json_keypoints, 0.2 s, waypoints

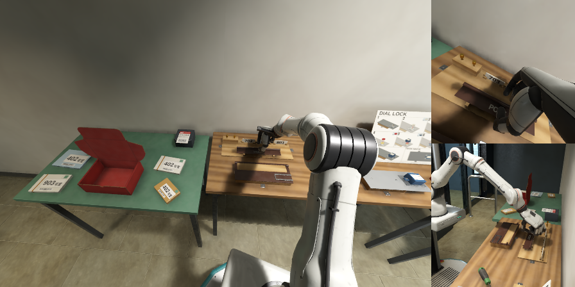R 761 176 43, -12 15 -98, 96 27 -7, 21, tips 23 37 155, 24 97 157, 9 62 105, -14 57 94, -31 55 84. Base. Camera 20 186 741, 67 25 -69, 35 -94 0
{"arm": {"points": [775.4, 157.9, 161.3, 741.6, 170.3, 45.0, 780.9, 181.4, 42.0], "thumb": [23.3, 36.9, 154.7], "index": [23.7, 96.6, 156.8], "middle": [8.7, 61.7, 105.1], "ring": [-14.2, 56.9, 94.1], "little": [-30.5, 55.1, 84.3]}, "base": [0.0, 0.0, 0.000]}

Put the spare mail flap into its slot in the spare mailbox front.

{"arm": {"points": [778.7, 158.4, 149.1, 747.9, 171.6, 32.6, 781.1, 181.0, 30.0], "thumb": [24.3, 40.9, 154.7], "index": [24.7, 91.6, 156.8], "middle": [8.7, 61.8, 105.1], "ring": [-14.5, 57.1, 93.7], "little": [-30.2, 55.1, 84.2]}}
